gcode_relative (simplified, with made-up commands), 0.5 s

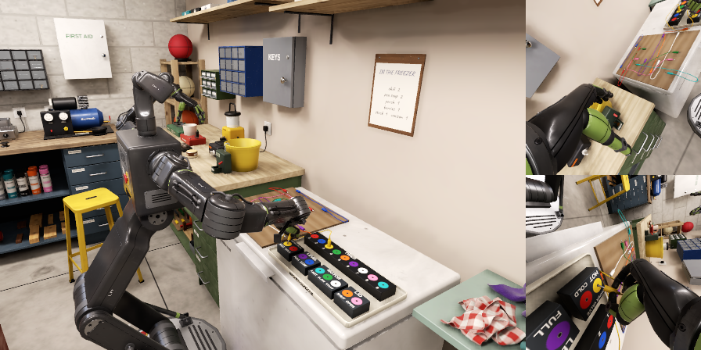R 412 -331 71, 55 13 -82, -26 96 -2, 1, tips 17 35 106, 19 56 108, 7 45 63, -10 43 56, -22 42 51. L 299 399 367, -1 0 -100, -87 49 1, 96, tips 15 12 123, 21 -106 124, 4 -106 125, -13 -107 122, -28 -104 102. Base. Camera -200 -1198 686, 46 82 -34, 87 -49 0

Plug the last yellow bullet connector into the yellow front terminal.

T1 G91 G1 X0.3 Y2.6 Z-6.2 A0.0 B0.0 C0.0 S0.0
T2 G91 G1 X0.3 Y0.1 Z-0.1
